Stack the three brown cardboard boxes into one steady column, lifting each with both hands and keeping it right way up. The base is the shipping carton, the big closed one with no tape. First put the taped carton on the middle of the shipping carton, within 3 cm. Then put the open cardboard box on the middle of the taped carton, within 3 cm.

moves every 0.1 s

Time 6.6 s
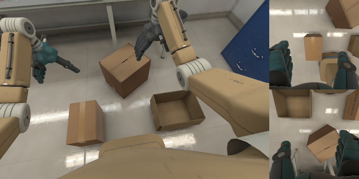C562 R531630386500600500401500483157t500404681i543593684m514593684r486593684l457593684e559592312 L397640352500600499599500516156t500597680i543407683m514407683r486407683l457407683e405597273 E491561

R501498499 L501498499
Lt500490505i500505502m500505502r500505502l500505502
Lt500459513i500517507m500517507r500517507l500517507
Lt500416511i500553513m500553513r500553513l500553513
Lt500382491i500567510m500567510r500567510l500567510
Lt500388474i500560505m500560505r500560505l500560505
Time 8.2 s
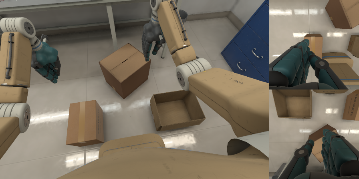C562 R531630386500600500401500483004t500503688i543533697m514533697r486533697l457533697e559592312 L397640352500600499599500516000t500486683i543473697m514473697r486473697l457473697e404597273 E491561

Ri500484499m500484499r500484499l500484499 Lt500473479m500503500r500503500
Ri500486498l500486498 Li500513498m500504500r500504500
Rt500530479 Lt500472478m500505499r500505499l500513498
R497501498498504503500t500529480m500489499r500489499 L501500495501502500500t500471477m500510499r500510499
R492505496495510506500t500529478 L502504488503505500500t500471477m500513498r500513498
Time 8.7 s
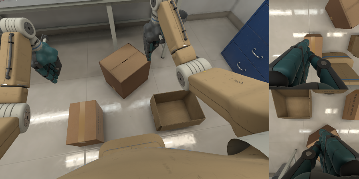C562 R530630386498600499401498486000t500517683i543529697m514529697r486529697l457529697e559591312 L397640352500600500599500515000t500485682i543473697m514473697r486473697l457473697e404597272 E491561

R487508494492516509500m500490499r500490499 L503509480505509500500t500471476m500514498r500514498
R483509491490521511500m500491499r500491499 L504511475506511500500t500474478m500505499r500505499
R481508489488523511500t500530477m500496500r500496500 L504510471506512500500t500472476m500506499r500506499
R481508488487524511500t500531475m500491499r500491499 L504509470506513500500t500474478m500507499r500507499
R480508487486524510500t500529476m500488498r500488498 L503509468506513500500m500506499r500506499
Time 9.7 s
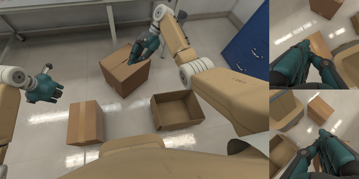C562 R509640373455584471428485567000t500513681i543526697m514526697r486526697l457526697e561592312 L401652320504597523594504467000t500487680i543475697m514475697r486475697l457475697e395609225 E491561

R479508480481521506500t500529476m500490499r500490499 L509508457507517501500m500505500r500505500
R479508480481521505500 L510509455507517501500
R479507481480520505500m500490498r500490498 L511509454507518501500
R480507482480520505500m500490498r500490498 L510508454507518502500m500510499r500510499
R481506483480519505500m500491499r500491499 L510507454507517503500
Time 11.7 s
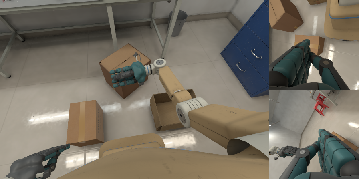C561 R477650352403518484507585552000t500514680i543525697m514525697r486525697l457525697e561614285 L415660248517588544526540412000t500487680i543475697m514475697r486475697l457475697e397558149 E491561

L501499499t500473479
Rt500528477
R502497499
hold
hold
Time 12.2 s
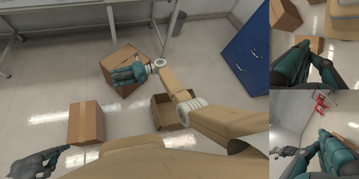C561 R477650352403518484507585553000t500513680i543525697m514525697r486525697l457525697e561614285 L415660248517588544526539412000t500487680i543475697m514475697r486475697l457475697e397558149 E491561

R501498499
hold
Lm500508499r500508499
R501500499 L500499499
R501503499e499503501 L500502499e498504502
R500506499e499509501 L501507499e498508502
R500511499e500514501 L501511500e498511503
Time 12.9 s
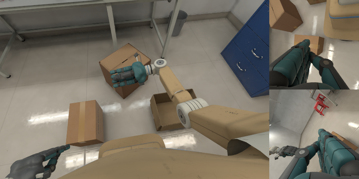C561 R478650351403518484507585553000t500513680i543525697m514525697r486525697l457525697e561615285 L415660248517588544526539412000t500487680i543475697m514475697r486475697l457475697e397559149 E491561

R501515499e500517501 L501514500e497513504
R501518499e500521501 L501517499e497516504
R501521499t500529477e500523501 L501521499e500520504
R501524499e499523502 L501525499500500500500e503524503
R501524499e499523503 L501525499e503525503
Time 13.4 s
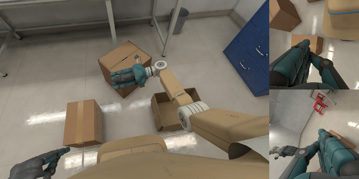C561 R478651348403518484507585553000t500513680i543525697m514525697r486525697l457525697e562617282 L416660245517588544526539412000t500487680i543475697m514475697r486475697l457475697e398558147 E491561

R500523499499500500500e500523502 L500522499e500521504
R500520499e500523501 L500520499e498517505
R501519500e500523501 L500519499e497517505
R501520500e501523501 L501519499e498517505
R501519499e501524500 L501518499499500500500e496516506
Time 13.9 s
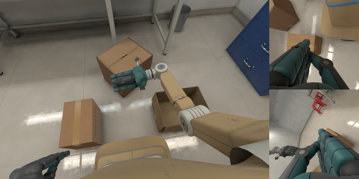C562 R479652344403519484507585552000t500513680i543525697m514525697r486525697l457525697e563617278 L416661241517588544526539412000t500487680i543475697m514475697r486475697l457475697e399555144 E491561

R501519499e500523500 L501519499e498517505
R500518499e500523501 L500519499e499517505
R500518499e500522501 L500518499e498515505
R501517500e501522501 L500517499e498514505
R501517500e501522501 L501517500e498515505
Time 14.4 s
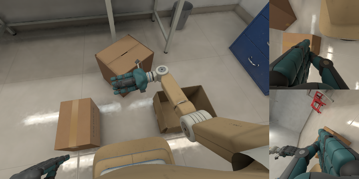C562 R479652340403519484508585552000t500513680i543525697m514525697r486525697l457525697e564618273 L417661236517589543526538411000t500487680i543475697m514475697r486475697l457475697e399552143 E491561

R501518499e501523501 L501518499e498515505
R500518499e501524500 L500518499e497514506
R500519500e501523501 L500519499e499516506
R500518500e501523501 L501519500e499516506
R501519499e501524501 L501519500e499517506
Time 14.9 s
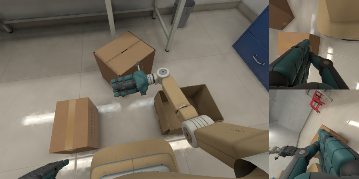C562 R480652335403519484508585552000t500513680i543525697m514525697r486525697l457525697e566620268 L418661232517589543526538411000t500487680i543475697m514475697r486475697l457475697e399548141 E491561

R501520499e501524501 L500519500e499517506
R501518500e501523501 L500518500e498515506
R500517500e501523501 L500518499e498515506
R500518499e501523501 L501518499e499515506
R500519499e501523501 L500518499e499515506
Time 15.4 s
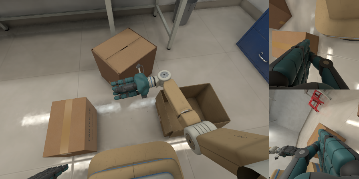C562 R481651330403519483508585552000t500513680i543525697m514525697r486525697l457525697e567621263 L419660227517589543526538411000t500487680i543475697m514475697r486475697l457475697e400544139 E491561

R500517500e501522501 L500517500e498514507
R500517500e501522501 L500518500e499515507
R501517500e501523501 L501518500e499515507
R501517500e501523501 L501518500e499516507
R500517500e501523501 L500518501e499515507
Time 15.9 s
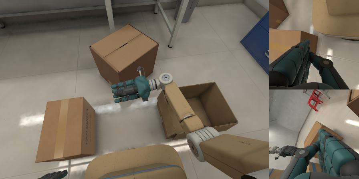C562 R482650325403519484508585552000t500513680i543525697m514525697r486525697l457525697e569623258 L420659222517589543526538411000t500487680i543475697m514475697r486475697l457475697e400541137 E491561

R500516500e501522501 L500517500e498514507
R500513500e502522501 L500514500501500500500e496510509
R500509501e502520501 L500510501e493506510
R500505501501500501500e501513501 L500507501e496506507
Re500505501 Le499504503
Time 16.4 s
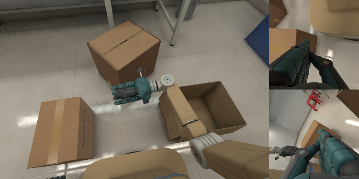C562 R482646320403518484507585552000t500513680i543525697m514525697r486525697l457525697e571622253 L420656217517588544526539412000t500487680i543475697m514475697r486475697l457475697e399534136 E491561

L500499500501500501500
hold
hold
hold
hold
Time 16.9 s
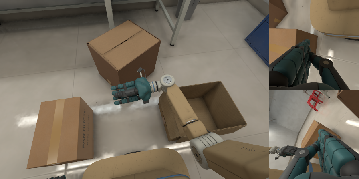C562 R482646321403518484507585553000t500513680i543525697m514525697r486525697l457525697e571622253 L420656217517588545526540412000t500487680i543475697m514475697r486475697l457475697e399535135 E491561

E512496
E539488
E571478
E594470
E598469
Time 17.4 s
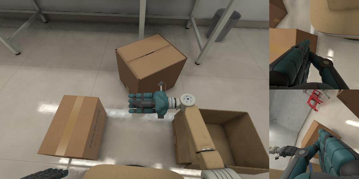C556 R509648322402518513522585548000t500513680i543525697m514525697r486525697l457525697e574623231 L419658241529588538499540408000t500487680i543475697m514475697r486475697l457475697e376536169 E508556

E579475
hold
hold
hold
hold
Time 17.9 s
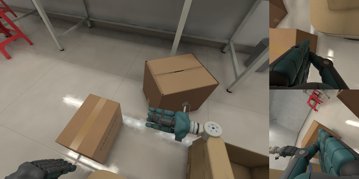C552 R528649318407518533532585542000t500513680i543525697m514525697r486525697l457525697e572625216 L424659258536588531479540411000t500487680i543475697m514475697r486475697l457475697e365538197 E520552

hold
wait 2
L501512504
L502525510
L505526516
L506519518499501500500
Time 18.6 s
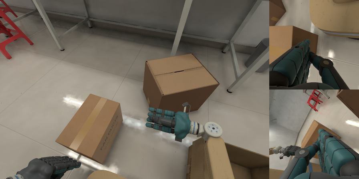C552 R528649318407518533532585542000t500513680i543525697m514525697r486525697l457525697e572625216 L425669263536588531479540411000t500487680i543475697m514475697r486475697l457475697e370551193 E520552

L506511519
L506506518
L507502516
L508499516500499501500
L511498516500498500500
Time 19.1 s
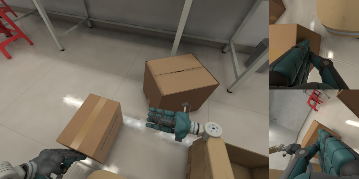C552 R528649318407518533532585542000t500513680i543525697m514525697r486525697l457525697e572625216 L428672272536589529479538410000t500487680i543476697m514476697r486476697l457476697e369561198 E520552

L515498521501497500500i500511498
L516498523501497500500i500512498l500506499
L519497527501496499500i500514497l500511498
L522497531501496499500i500515497l500512498
L523497534501496500500i500516497m500506499r500506499l500509499
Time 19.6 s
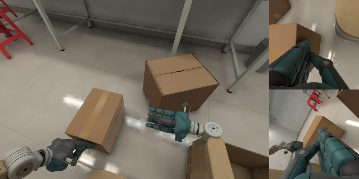C552 R528649318407518533532585542000t500513680i543525697m514525697r486525697l457525697e572625215 L437672285534589531485538409000t500488680i543477697m514477697r486477697l457477697e373575202 E520552

L519497530501496500500i500518496m500506499r500506499l500510498
L514497522i500519496l500511498
L508497512i500520495l500515497
L504497505501499499500i500518496m500510499r500510499l500513497
Lt500473479i500511498l500515497
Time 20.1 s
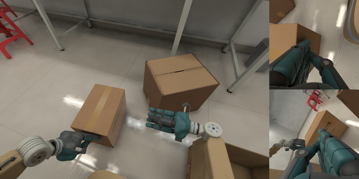C552 R528649318407518533532585542000t500513680i543525697m514525697r486525697l457525697e572625215 L442672293532589532488538408000t500487680i543477697m514477697r486477697l457477697e377585207 E520552

Rt500530478 Li500509498m500504499r500504499l500516497
R500499498500500499500 L499498499500500499500i500510498m500510498r500510498l500511498
R497501493500498497500 L488501490494499498500i500513497m500507499r500507499l500510498
R493503489499496496500 L474505479487497496500i500513498l500510498
R492504489498496496500 L460510473481493496500i500510498m500510499r500510499l500509498
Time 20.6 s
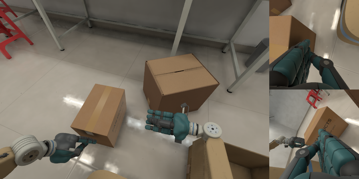C552 R526651315407522530534584543000t500513681i543525697m514525697r486525697l457525697e571625214 L435674287535591522492526404000t500487680i543476697m514476697r486476697l457476697e370577212 E520552

R492503493497497496500 L450512475476489497500
R492503499497498498500 L444512484476485499500i500510498m500509499r500509499
R491502504497499500500t500529477 L442511495478482500500m500507499r500507499
R491503506497500501500 L444510506480480499500
R490504506 L448509518484479497500m500509499r500509499
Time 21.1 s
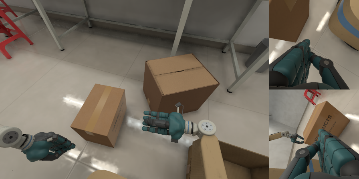C552 R522653315407526527535585539000t500513680i543525697m514525697r486525697l457525697e568625217 L408680282536593496520488403000t500487680i543476697m514476697r486476697l457476697e358559233 E520552

R487508504500499500500 L457508531488479494500t500473480
R483511502501498500500 L467506541492479489500
R479514498502496499500 L482503550498481483500m500507499
R476517495503495498500 L496500556504483479500
R475518495502495498500 L509498559508487477500
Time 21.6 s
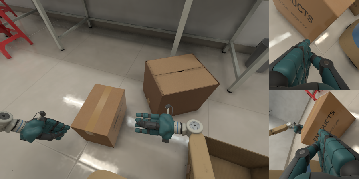C552 R511662315406526521533584543000t500513680i543525697m514525697r486525697l457525697e561625221 L394683309563577506547467418000t500487680i543476697m514476697r486476697l457476697e363572244 E520552

R474518499500496500500 L519496558511489476500t500473479
R472516508497499502500 L527493556512491476500
R472515516494502503500 L532490553512492477500
R475513524490506505500 L534488546510494479500
R480510529488509506500 L532488537507495482500
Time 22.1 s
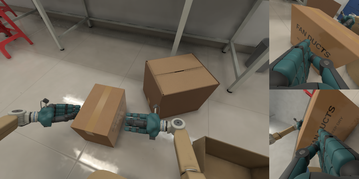C552 R496671323405522521528590533000t500513680i543525697m514525697r486525697l457525697e555621232 L409678337587540528544463418000t500487679i543476697m514476697r486476697l457476697e381595262 E520552

R487507527489510505500 L526489526504497487500m500506499
R493504521491508503500 L519491516502498492500
R497501511494505501500 L510494507501499496500
hold
hold
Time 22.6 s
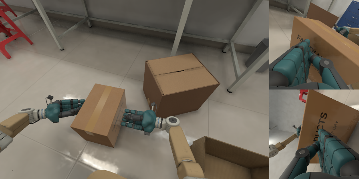C553 R493673330406520528526594519000t500513680i543525697m514525697r486525697l457525697e554618240 L415676344590530532542461418000t500487679i543476697m514476697r486476697l457476697e389600271 E520552

hold
hold
hold
L501496498
R500497500 L501494498
hold
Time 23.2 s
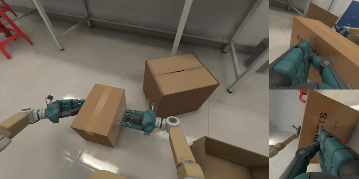C553 R493673330406521528527594519000t500513680i543525697m514525697r486525697l457525697e554618239 L415675343590530532542461418000t500487679i543476697m514476697r486476697l457476697e388600270 E520552

hold
Lm500509499
hold
R498498500 L502497498
R490498502 L508497497
R480497504501500501500 L514498496499500499500
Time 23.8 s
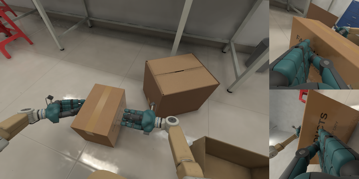C553 R491673331406521528527594520000t500513680i543525697m514525697r486525697l457525697e553618240 L417675343590530532542461418000t500487679i543476697m514476697r486476697l457476697e387600268 E520552

R476498504 L516498495
R477498504 L516498495
R480498503 L515497495i500507499l500508499
R480497503i500488498l500488498 L517497496i500511498m500509499r500509499l500511498
Ri500487498l500487498 L515498497i500514498m500508499r500508499l500514498
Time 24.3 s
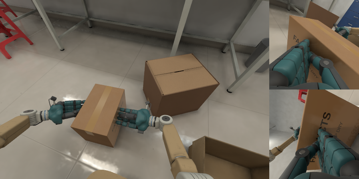C552 R485674333407522528528594519000t500513681i543524697m514524697r486524697l457524697e549616243 L421675342589531534544461419000t500486679i543473697m514473697r486473697l457473697e385600262 E520552

R483496502i500486497l500486497 L513499498i500518497m500508499r500508499l500518497
R484495501i500485497l500485497 L512499498i500520496l500520496
Ri500484496l500484497 Li500521496l500522496
Ri500483496m500492499r500492499l500483496 Li500523495l500523495
Ri500482496l500482496 Li500524495l500524495
Rt500530476i500481495l500481495 Li500526494l500526494
Ri500480495l500480495 Li500527493l500527493
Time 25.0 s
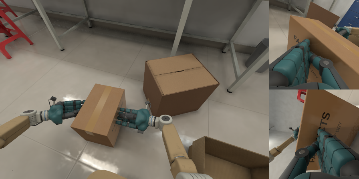C552 R485674333407523529529594519000t500512681i543522697m514522697r486522697l457522697e549616243 L420675342589531534545461419000t500486679i543474697m514474697r486474697l457474697e385600262 E520552

R484492501i500479495l500479495 L513496498i500529493l500529493
R485483502501499505500i500478494l500478494 L513487499499504497500i500530492l500530492
R487470504502498506500i500477494l500477494 L514474501i500531492m500507499r500507499l500531491
R491452510503498509500i500475493l500475493 L517456507500506495500i500533491l500533491
R495440516503498510500i500473492l500473492 L520444513500508494500m500508499r500508499l500533490
